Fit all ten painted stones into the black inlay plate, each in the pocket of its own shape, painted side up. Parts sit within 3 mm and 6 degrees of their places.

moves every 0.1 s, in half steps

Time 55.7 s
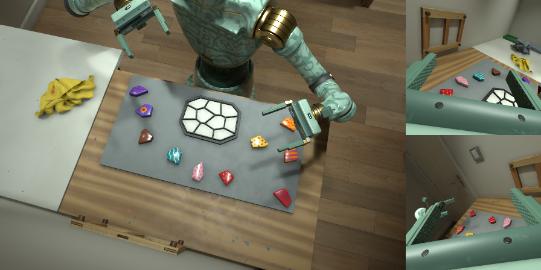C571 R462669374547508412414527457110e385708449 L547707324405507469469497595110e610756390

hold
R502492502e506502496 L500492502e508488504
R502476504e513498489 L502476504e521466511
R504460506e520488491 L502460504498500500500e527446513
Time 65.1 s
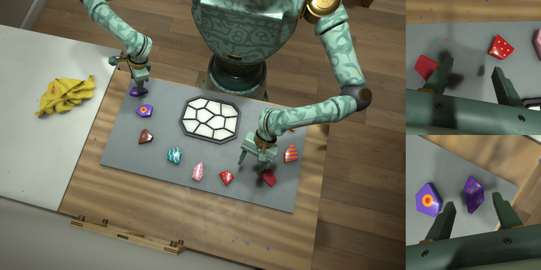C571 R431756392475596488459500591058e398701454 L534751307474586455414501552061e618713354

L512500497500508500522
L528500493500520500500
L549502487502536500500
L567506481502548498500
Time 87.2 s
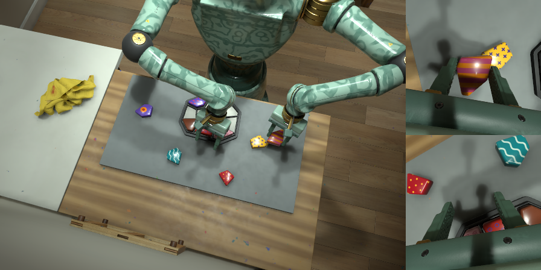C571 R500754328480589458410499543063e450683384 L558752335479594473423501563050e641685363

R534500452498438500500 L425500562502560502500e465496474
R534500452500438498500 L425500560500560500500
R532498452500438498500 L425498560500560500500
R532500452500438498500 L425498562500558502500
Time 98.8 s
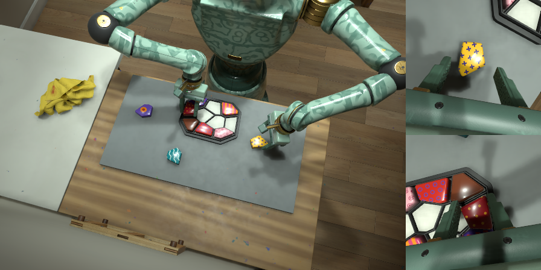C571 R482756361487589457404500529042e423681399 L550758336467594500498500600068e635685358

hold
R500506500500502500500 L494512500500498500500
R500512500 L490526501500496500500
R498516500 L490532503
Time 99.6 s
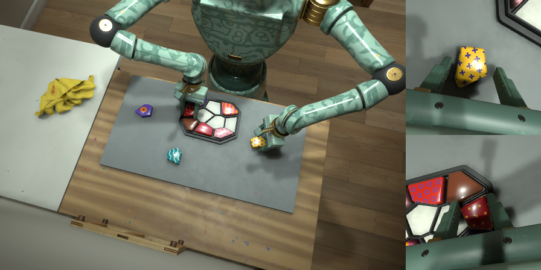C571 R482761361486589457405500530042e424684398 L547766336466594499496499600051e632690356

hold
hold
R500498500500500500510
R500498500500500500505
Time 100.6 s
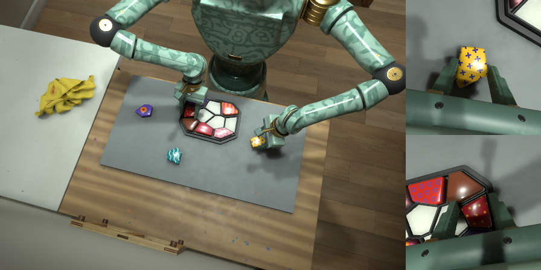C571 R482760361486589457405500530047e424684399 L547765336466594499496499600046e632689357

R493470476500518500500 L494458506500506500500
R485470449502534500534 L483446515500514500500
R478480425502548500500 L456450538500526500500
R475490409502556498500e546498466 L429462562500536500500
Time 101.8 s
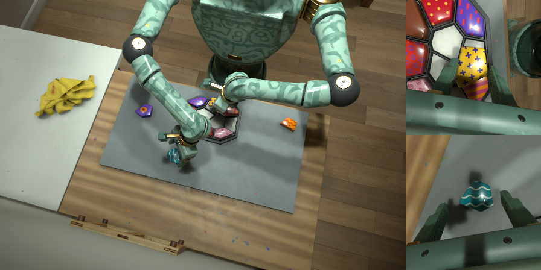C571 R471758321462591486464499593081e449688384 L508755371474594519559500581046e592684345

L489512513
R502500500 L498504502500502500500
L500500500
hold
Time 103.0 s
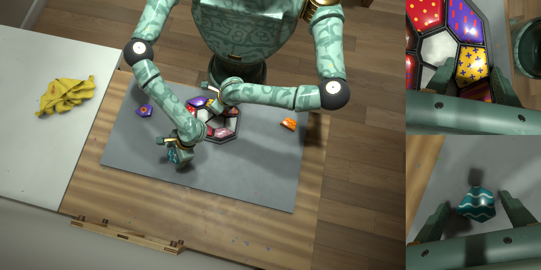C571 R468766320462591486463499593081e448693384 L507763373474594522562499579057e589690345

R500502500498500500474
R500498500
hold
L502498500
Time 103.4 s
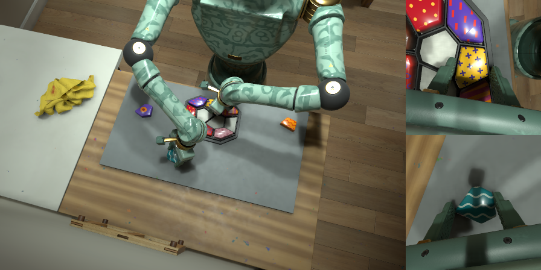C571 R468766320462591485463500593061e448693384 L507763373474594522562499579053e589690345

hold
hold
hold
R500490502 L500488502
R502478502500498500500 L502476500
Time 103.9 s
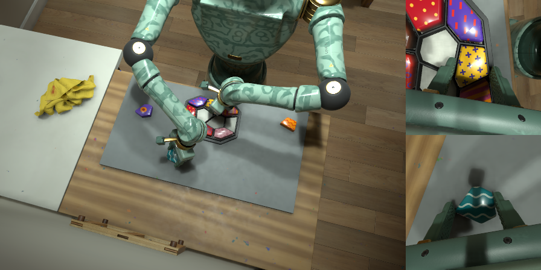C571 R468765320462591485463500593061e448693384 L507762373474594522562499579053e589689345

R504462506500490500500 L518462497498500500500
R509450514500480500500 L542454492498498500505
R524450533502466500500 L577462480
R539460554502456500500 L605478473500496498500
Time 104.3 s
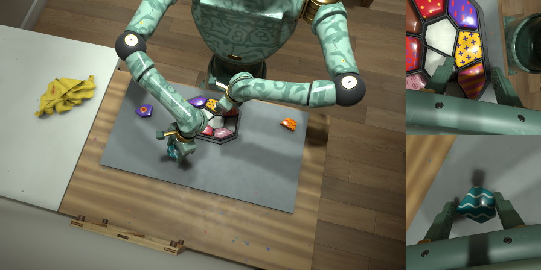C571 R470756324465591479449500586061e442686386 L516754370473594520561500579058e600684346

R547474566502450500500 L619492470498496496500e617480526
R550486572502448500500 L621498470498496496500e614484536
R552496575502446500500 L621500470e617492548
R554500575502446500500 L621500468500496496500
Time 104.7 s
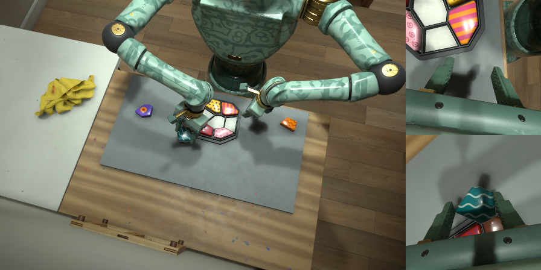C571 R480752337474591469423499564061e434681391 L539753364474595518558500581058e626681354

R556500575500448500500 L623500468498496496500
R554504577502448500500 L621504470498496496500
R552508571502448500500 L617508470
R545512566502452500500 L607514473498498496500
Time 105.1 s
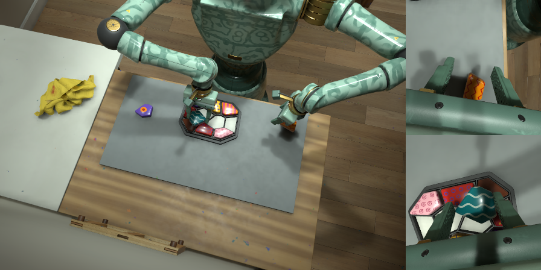C571 R493753355490591461403499524061e431680393 L567754356475595516556501583058e648683370

R532516548502464500500 L577522480498498496500
R519516527500478498500 L543524488500498496500
R508510510500490498500 L520516495
R502504504
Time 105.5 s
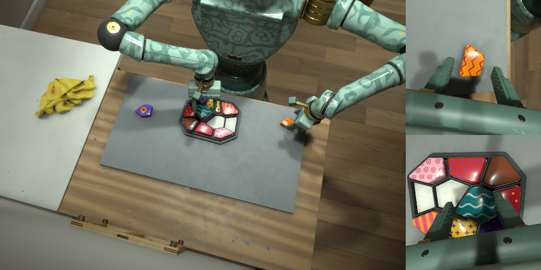C571 R497756362498592460400500505061e431682393 L578758353476596516555500584058e654686377

hold
hold
R500506498 L496512500
R500514496 L494526502500498498500
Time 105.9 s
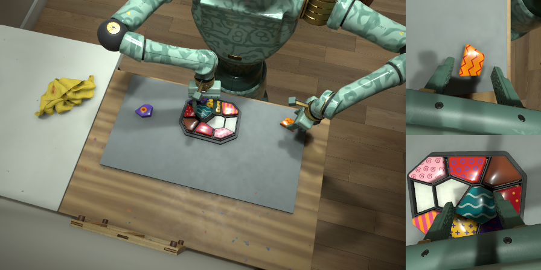C571 R498757362498592460400500505061e431682393 L578759353476596515555500584058e654686377

R500518496 L494534504
R500518498 L496532504e491502488
R500512500 L498522502
R498506502 L498510500500500500474
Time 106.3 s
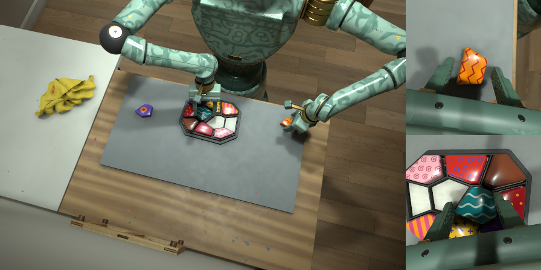C571 R498761361498592460400500505061e431685393 L577765354477596515554499584058e652686374

L500504500
R500500502
hold
R500498500500498500510
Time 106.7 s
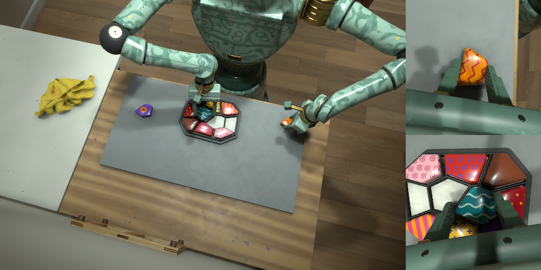C571 R497761361498592460400500505061e431685393 L577766354477596516554499584038e652687374

R500498500500498500505
R500498500500500500500
hold
hold
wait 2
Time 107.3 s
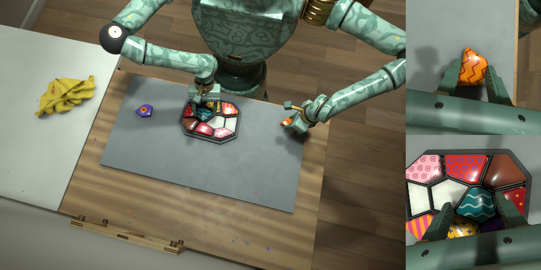C571 R497761361498592460400500504066e431685393 L577766354477596516554499584038e652687374

R500490502 L500490502
R496480502500504500500 L498476502498496500500
R476472505502518500500 L494460500500482500500
R450470509504536500506 L484450501500466502500
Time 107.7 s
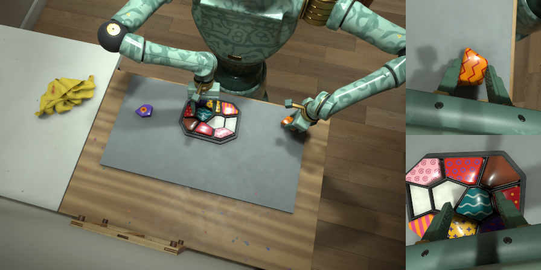C571 R495757362496592461401500510066e430683394 L577761354476596514549500587038e653686375

R426478510504550500500 L464452502500450502500
R413488512504556498500 L446464501500440500500
R405496513506560498500e458494540 L434476499502436500500
R405498513506562498500 L428486500502434502500
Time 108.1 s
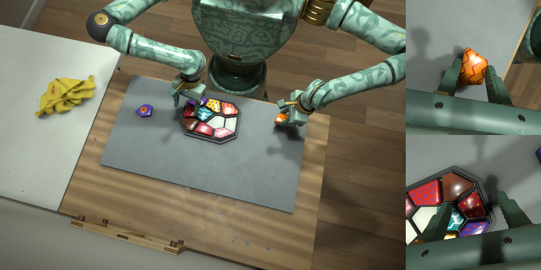C571 R477754364482593469413500549072e421681402 L566753354473596503509500600038e650684372

R407498513504560498500 L428494502500432502500
R407500515504560498500 L430498502500432502500
R405502515504560496500 L428498500500432500500e425492440
R407502513504560496500 L428498500500432500500e415492440
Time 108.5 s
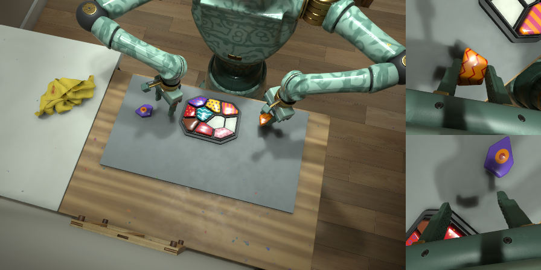C571 R459754366474595480439500580072e411682413 L553753354473596491465499594038e636683359

R411508513504558496500 L430498500500434500500
R421514512502554496500 L430500502500434500500
R444518509502540498500 L430502502498432500500
R470518506500524500500 L430502502498432502500
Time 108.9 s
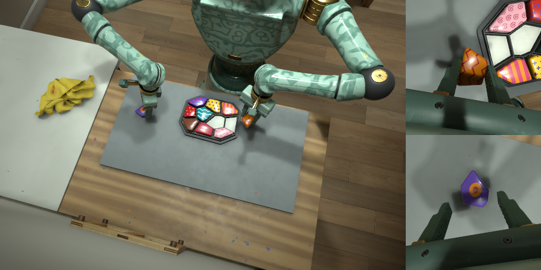C571 R440757369472596495480499598072e406685421 L535753354483596477420500560038e613683349

R488510503500512500500 L434506499500436502500
L440510501500442500500
L458512500498456500500
L478514501500472500500
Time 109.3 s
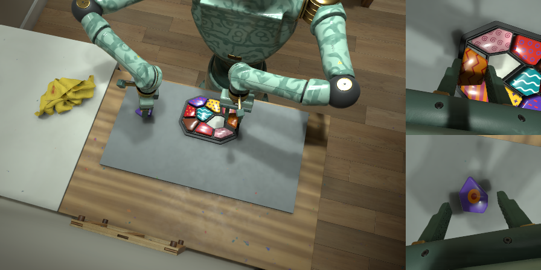C571 R438759369472596497485499599072e406686422 L523754354493596472403500525038e593687345

L492508500500486502500
hold
hold
hold
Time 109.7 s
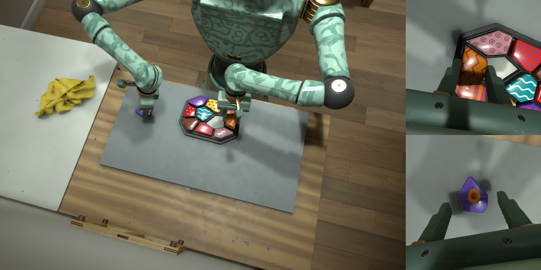C571 R438759369472596497485499599072e406686422 L521756354495596471401499515038e591688345

R496512500 L502510504500502498500
R492524498500502500500 L502522504
R492530498500504500500 L500528502502502498500
R494530498 L500528500
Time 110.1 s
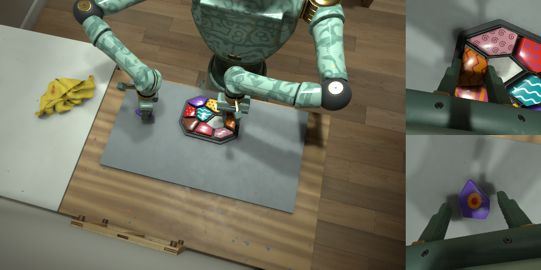C571 R437763369472596497486499599072e406689422 L521760354496596472401500516038e591690345

R496520500 L502520502500500500500
R500510502 L502510502498500500510
L500504502500500500507
L500502502
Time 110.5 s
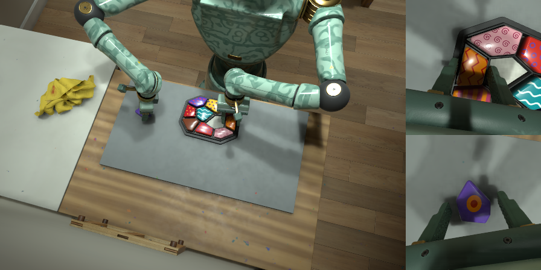C571 R437766369472596497486499599072e406690421 L521763354496596472401500516045e590692345

hold
R500498500498502500474
hold
R500500500500500500500
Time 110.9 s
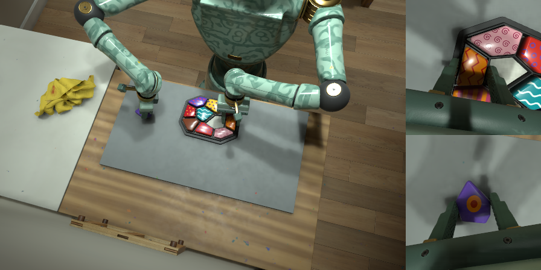C571 R437766369472596497487500599050e406690422 L521763354496596472401500516045e590692345

hold
hold
hold
R500490502 L500488500
R502476502 L500476500
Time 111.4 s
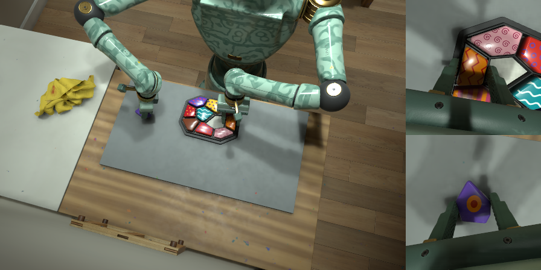C571 R437766369472596497487499599051e406690422 L521762354496596472401500516045e590692345

R510456499 L502456500498500500500
R526444497e507466488 L506440500496500502540
R562450489e526468457 L518426491494500502540
R597464483500498500500 L533420480492502502526
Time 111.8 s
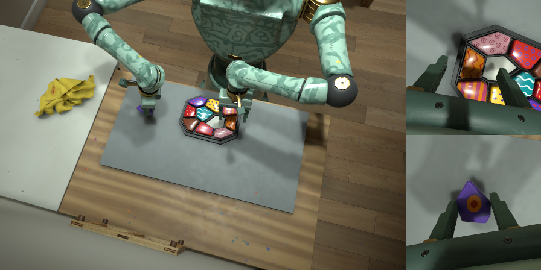C571 R443755368472596497487500599051e408684418 L523750353495595469401500516085e594684345

R617480478 L560432463490502501500e571444512
R623492478 L581448448488500501500
R625498480 L597470439488500503500
R625498478500498500500 L603490435490500503500
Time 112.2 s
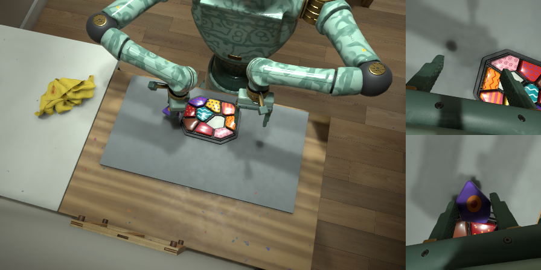C571 R469753363471596497486499599051e423684399 L539739342493592461402500518088e614675350

R623500478 L605500433490502501500
R621500478500498498500 L605500433488502501500
R617504480 L601502437488500501500
R607510483 L593506443488500501500
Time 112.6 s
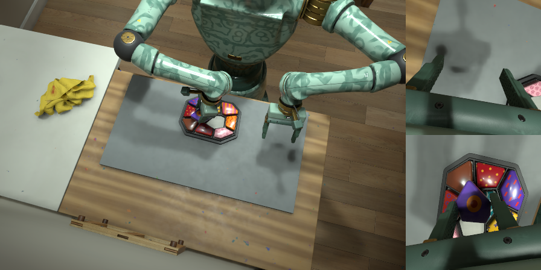C571 R496753358471596497485499599051e445686385 L562739327491589455402500519088e638680361

R577516486 L568510458492500500500
R544518492 L541512476494500500500
R516512495 L515508489
R502504498
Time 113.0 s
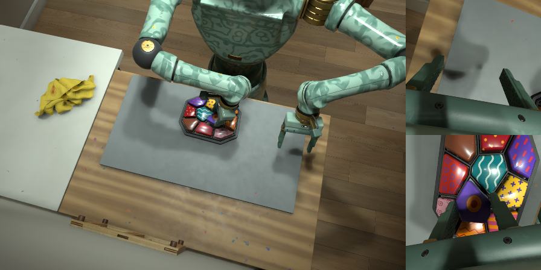C571 R508757356472596497485499599051e456689381 L572741321490587451402500519088e646683368

R498500500500498500500
L500498502
hold
hold
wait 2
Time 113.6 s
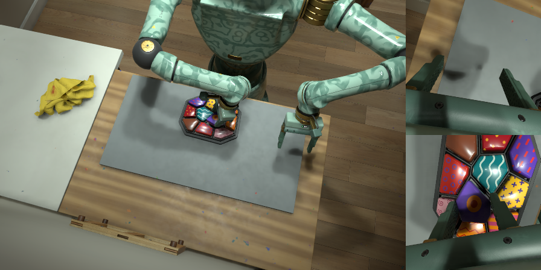C571 R508757356472596496484499599051e456689381 L572741321491586451402500519088e646683368

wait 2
R500506504
R500514504500502500500
R500518504
R500518502
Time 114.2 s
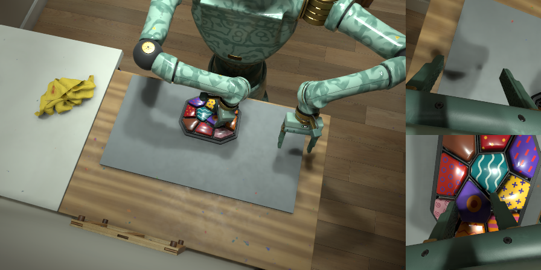C571 R508759356472596497485499599051e456691381 L572741321491586451402500519088e646683368

R500512500
R500506500
hold
R500500502498500500510
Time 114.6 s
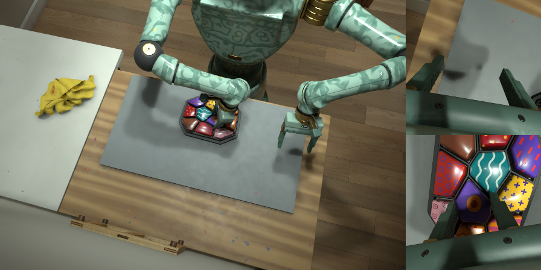C571 R508761356472596497485499599051e456692381 L572741321491586451402500519088e646683368

R500498502498500500505
hold
hold
R500500500
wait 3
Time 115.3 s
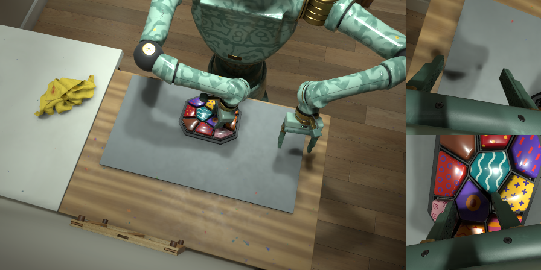C571 R508761356472596496485500599056e456692381 L572741321491586451402500519088e646683368

R500490502
R500478502
R500462500500500502500
R500448500500500504540
